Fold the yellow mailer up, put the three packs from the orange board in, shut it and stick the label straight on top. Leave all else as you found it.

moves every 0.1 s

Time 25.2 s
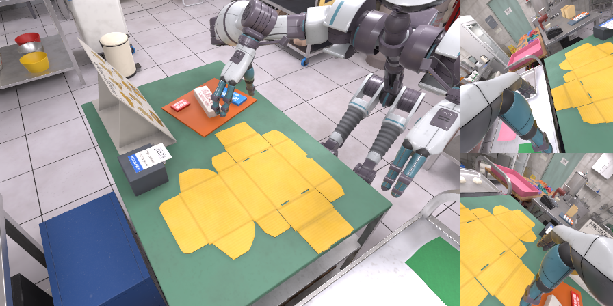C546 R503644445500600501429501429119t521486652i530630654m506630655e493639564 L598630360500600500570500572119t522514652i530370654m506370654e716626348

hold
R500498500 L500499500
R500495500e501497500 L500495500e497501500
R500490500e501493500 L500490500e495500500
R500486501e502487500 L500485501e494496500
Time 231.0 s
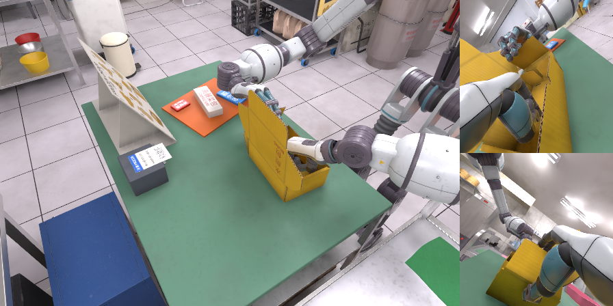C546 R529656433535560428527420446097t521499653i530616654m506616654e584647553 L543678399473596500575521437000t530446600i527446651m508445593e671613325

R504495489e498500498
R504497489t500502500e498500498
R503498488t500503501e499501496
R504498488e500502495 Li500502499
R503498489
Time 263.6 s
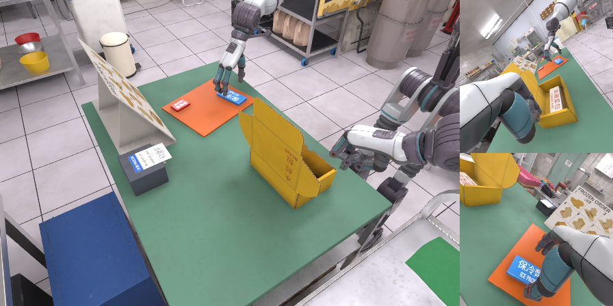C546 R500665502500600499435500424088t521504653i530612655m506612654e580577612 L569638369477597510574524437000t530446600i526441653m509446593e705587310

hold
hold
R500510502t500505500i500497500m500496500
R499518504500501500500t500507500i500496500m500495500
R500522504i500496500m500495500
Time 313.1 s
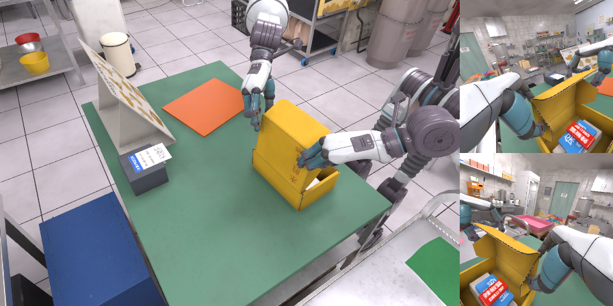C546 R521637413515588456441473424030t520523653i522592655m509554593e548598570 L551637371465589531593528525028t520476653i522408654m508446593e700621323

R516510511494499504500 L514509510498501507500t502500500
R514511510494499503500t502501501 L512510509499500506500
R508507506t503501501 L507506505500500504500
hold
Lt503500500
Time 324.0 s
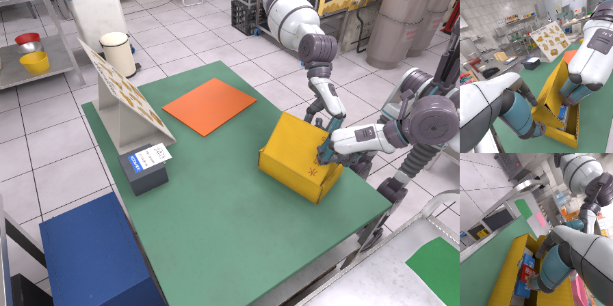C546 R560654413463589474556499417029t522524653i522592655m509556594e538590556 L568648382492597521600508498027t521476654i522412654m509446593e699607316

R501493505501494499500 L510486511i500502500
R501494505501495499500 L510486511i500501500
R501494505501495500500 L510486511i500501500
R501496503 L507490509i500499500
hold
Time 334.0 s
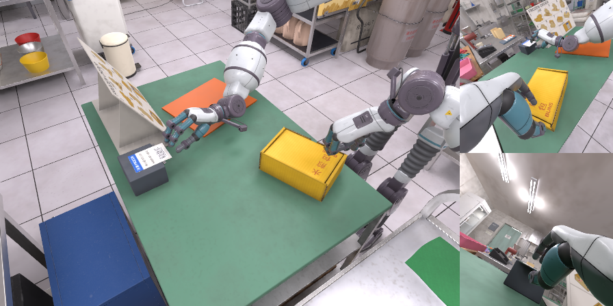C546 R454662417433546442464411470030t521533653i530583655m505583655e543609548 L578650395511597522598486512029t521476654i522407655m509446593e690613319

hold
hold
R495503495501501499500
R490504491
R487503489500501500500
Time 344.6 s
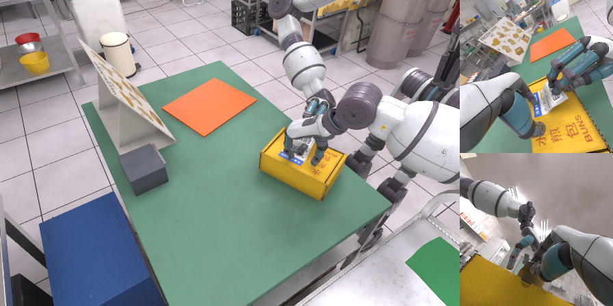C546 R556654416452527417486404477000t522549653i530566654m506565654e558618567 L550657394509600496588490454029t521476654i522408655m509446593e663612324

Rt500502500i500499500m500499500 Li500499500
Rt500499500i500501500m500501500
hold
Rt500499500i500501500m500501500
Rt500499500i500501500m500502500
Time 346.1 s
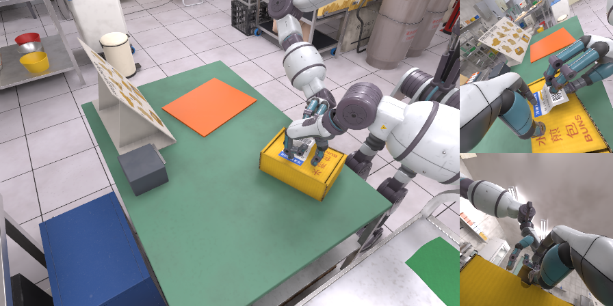C546 R556654416452527417486404477021t522534653i530576654m506576654e558618567 L550657394509600496588490454029t521476654i522408655m509446593e663612324

R500500501t499503500
R504500506
R508499512t499502500
R510499517t499502500
R509497521501500499500 Li499498500
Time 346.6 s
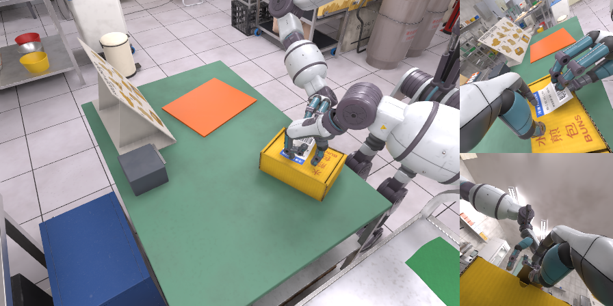C546 R559654420452527417486404477021t520535654i530576654m506576654e559617571 L550657394509600496588491454028t521476654i522410655m509446593e663612324

R501491530503501498500t501505499e503477527
R489487537506501497500e502464536
R479485539507501496500e504457540 Li499497500
R473487537507500496500e505456538
R466487532505499497500e505456533
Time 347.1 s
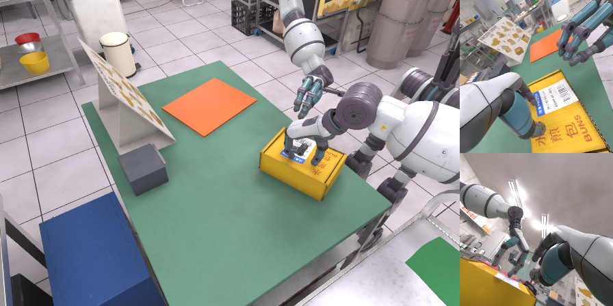C546 R555648436452536420481407469016t521539653i530576654m506576654e562599588 L550657394509600496588490454028t521476654i522409655m509446593e663612324

R461489528505499498500 Li499497500
R459490526504499498500 Li499496500
R461491525504498498500
R467492520503498498500
R476494515503499499500
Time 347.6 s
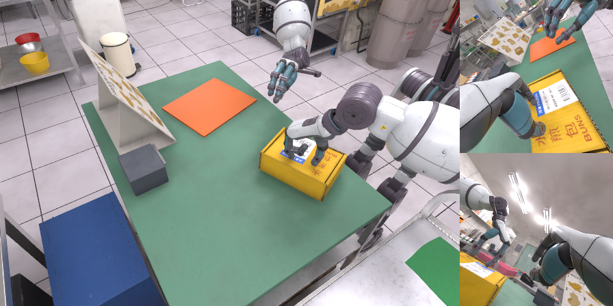C546 R534642453457545422478411461016t521539653i530576654m506576654e566581601 L550657394509600496588490454029t521476654i522408654m509446593e663612324

R487498508
hold
Li499496501
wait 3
R499500499 Li499495500
hold
hold
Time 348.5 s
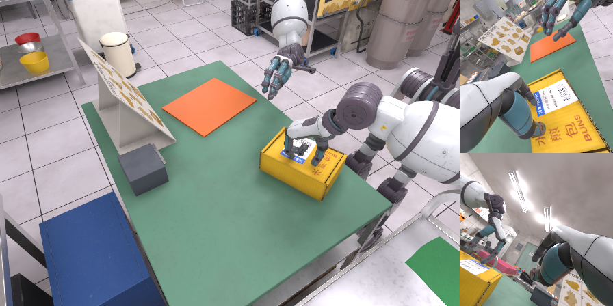C546 R531642455457546423477411460016t521539653i530576654m506576654e567579602 L550657394509600496588490454029t521476654i522408655m509446593e663612324

hold
L498503498
L496503496499501499500
L495503495
L495503495500502499500
L496504496
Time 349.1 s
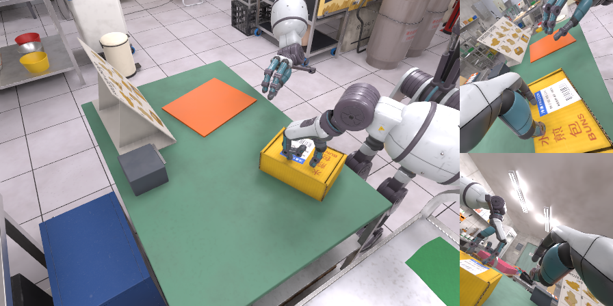C546 R531642455457546423477411460016t521539653i530576654m506576654e567579602 L549657393509599496587490452030t521476654i522407654m509446593e662611324

L496503496499502500500i499497501
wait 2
L499504498i499498500
hold
L500503499500499499500
L504497503499497499500
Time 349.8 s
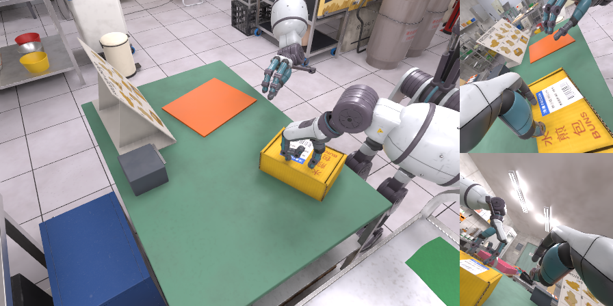C546 R531642455457546423477411460016t521539653i530576654m506576654e567579602 L548657392508600496586490450029t521476654i522407655m509446593e662611324

L509492509499496499500
L516492517i499501500e504498498
L522497523i500502500e506500499
L524502525500499500500e507504500
L521505522i500502500
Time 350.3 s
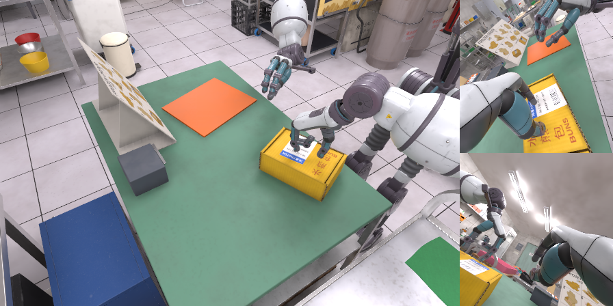C546 R531642455457546423477411460016t521539653i530576654m506576654e567579602 L556655401509599495588490454030t521476654i521406655m509446593e664612323

L513508513
L505509505
L499507499500501499500
L497504497500502499500
L497503495500502499500
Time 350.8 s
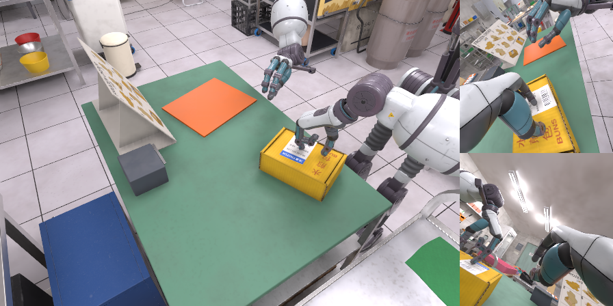C546 R531641455457546423477411460016t521539653i530576654m506576654e567579602 L560658404509599495588490454029t521476654i522408655m509446593e666613324

L497503494500502500500i500499500
L496503493
L496503494500501499500
Li499498500
Li498497500
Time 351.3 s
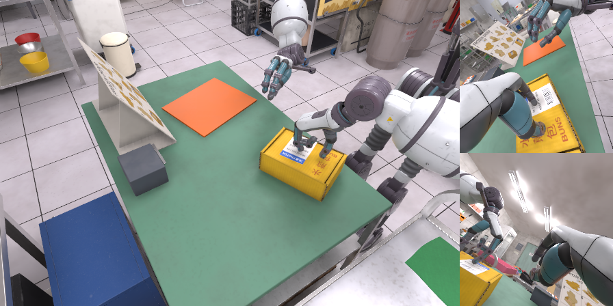C546 R531642455457546423477411459016t521539653i530576654m506576654e567579602 L558658402509600496586490451028t521476654i523410655m509446593e666613324

hold
Li498496500
hold
L500504498i499496500
L500505498i499496500
L500507499i499496500
hold
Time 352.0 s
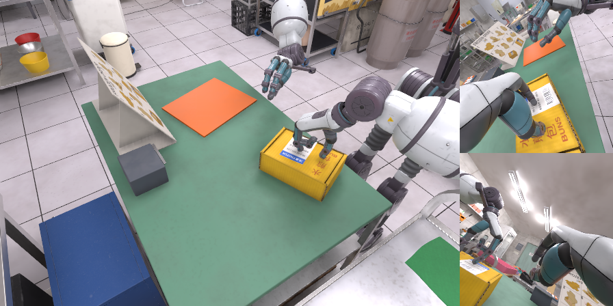C546 R531642455457546423477411460016t521539653i530576654m506576654e567579602 L558658402508600496587491451028t521476654i522409654m509446593e666613324

L501501499499500499500i498495501
L503495500
L508493506
L515493512i499500500
L522497516i500503500
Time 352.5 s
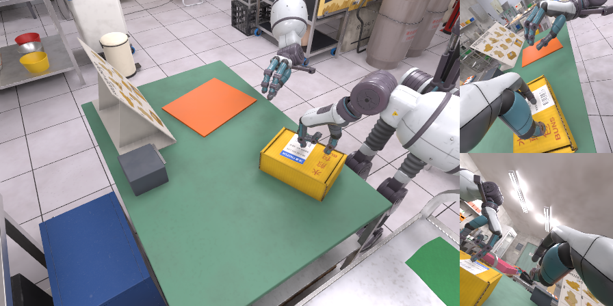C546 R531642455457546423477411460016t521539653i530576654m506576654e567579602 L563656405509599495586490451031t521476654i521404655m509446593e667613323

L523500516
L518505512
L510508507i500502500
L504510503
L501510500
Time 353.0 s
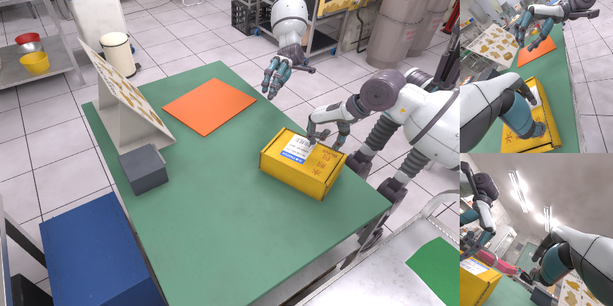C546 R531642455457546423477411460016t521539653i530576654m506576654e567579602 L569658409509599495587490451029t521476654i522408655m509446593e671615323

L498507495
L495505489
L490505482
L487505478i499498500
L485504477
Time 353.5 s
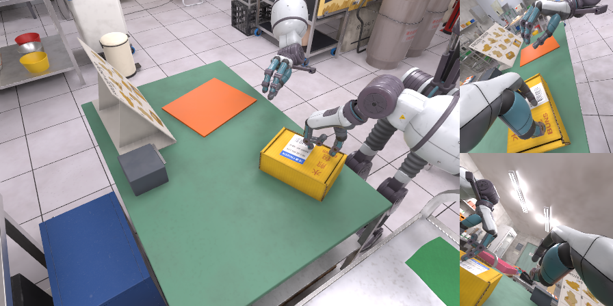C546 R531642455457546423477411460016t521539653i530576654m506576654e567579602 L565658403508600496586491450027t521476654i523411654m509446593e671614322

L485504477i499496500e497492496
L486504477i498495500
L486504478i498494501
L486504478i498494501
L487504480i498494501
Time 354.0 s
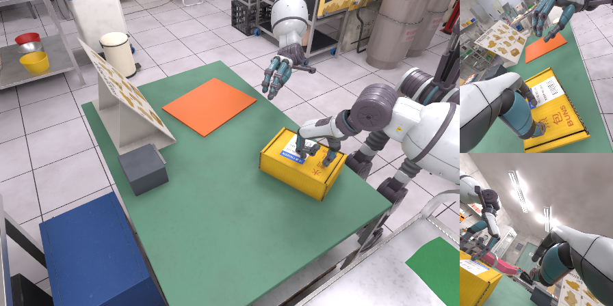C546 R531642455457546423477411460016t521539653i530576654m506576654e567579602 L558658393508600496586491450028t521476654i522409654m509446593e670610321

L492505486i498494501
hold
L499505497i498494501
Li498494500
Rt500498500i500503500m500502500 L498506498
Rt500495500i500506500m500506500 L492506502i498494500
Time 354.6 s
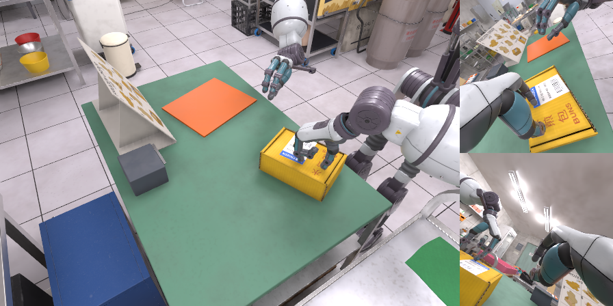C546 R531642455457546423477411460018t521539653i530577654m506577654e567579602 L556658391508600496586491450028t521476654i522409654m509446593e670610321

Rt500491500i500509500m500509500 L487505506
Rt501489500i500510500m500511500 L488505512
Rt501489500i500511500m500511500 L494505516i498492501
Rt500489500i500511500m500511500 L503506520
Rt500489500i500511500m500511500 L511506522i498492501
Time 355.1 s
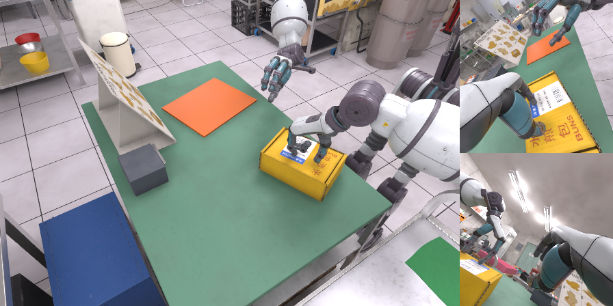C546 R531642455457546423477411459050t521523653i530593654m506594654e567579602 L554657398508600495587491451030t521476654i521406655m509446593e664612324

Rt500488500i500511500m500511500 L515507522
Rt500488500i500511500m500511500 L515507522
Rt500488500i500511500m500511500 L515507522i499499500
Rt500489500i500511500m500511500 L515507523i499501500
Rt500489500i500511500m500511500 L515507523i499503500e496505504
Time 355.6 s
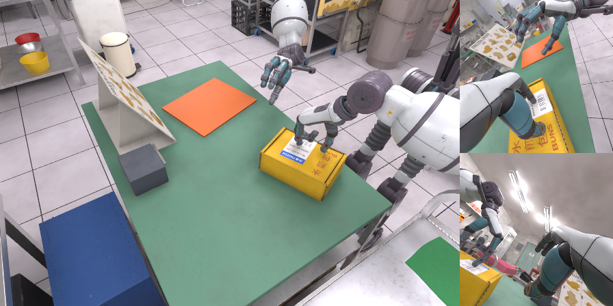C546 R531642455457547423477411459085t521505653i530611654m505611654e567579602 L561658409507600496587491451032t521476654i521402655m509446593e665615325

Rt500489500i500511500m500511500 L513507522i499504500
Rt500488500i500509500m500511500 L503507519i500504500
Rt500489499i500511500m500511500 L492506515i500504500
Rt500490498i500507500m500510500 L485506508
Ri500505499 L483505501
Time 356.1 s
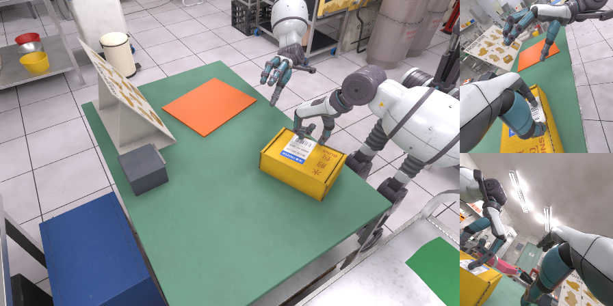C546 R531642455457546423477411459119t521488652i530627654m505628655e567579602 L559658416508600495587490451025t521476654i523415654m509446593e660617328

Ri500503499 L483504490i498493501
L484504482i498491501
L485504477i498490501
L485504476i498490501
R499501499 L485504476i498490501
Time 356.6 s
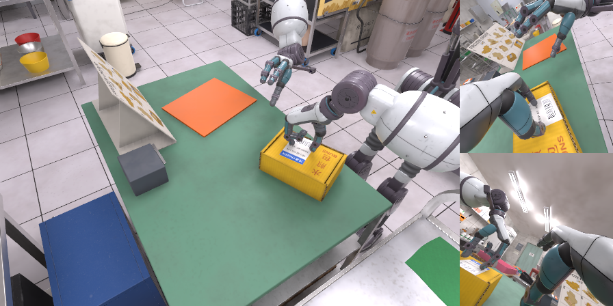C546 R531641455457546423477411460119t521486652i530630653m505630655e567579602 L552658408508600496586490450028t521476654i522409655m509446593e658615328

L485505477
L485505477
L486503477i498494500
L490492483e495489496
L496479491e494485494
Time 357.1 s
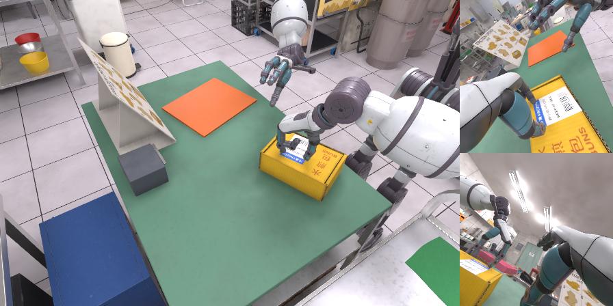C546 R531642454457547423477411459119t521486652i530630653m505630655e567579602 L545655399509599496586490450032t521476654i521402655m509446593e657612326

L506467496499499500500i500502500
L519466498500499501500i500505500
L534469497501498503500i501506500
L543475494502498503500
L540482494502498503500
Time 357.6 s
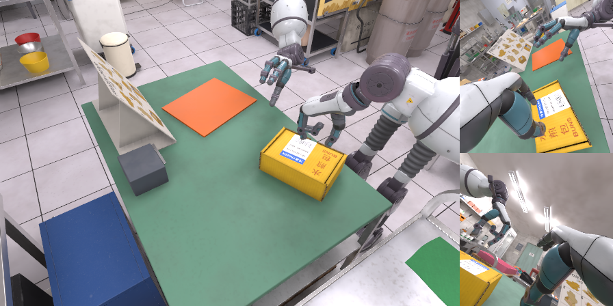C546 R531641455457546423477411460119t521486652i530630653m505630655e567579602 L560639396505600497588494453029t521476654i522407655m509446593e667605319

L529487495502499502500
L515494498
L505499500
hold
L499500500
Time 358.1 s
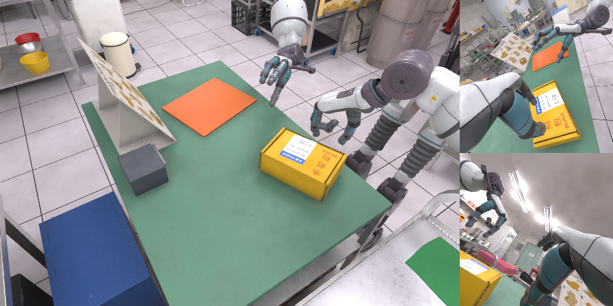C546 R531642455457546423477411460119t521486652i530630653m505630655e567579602 L565637396503600498588496453029t521477654i522408655m509446593e675604316

hold
hold
R501500500
hold
hold
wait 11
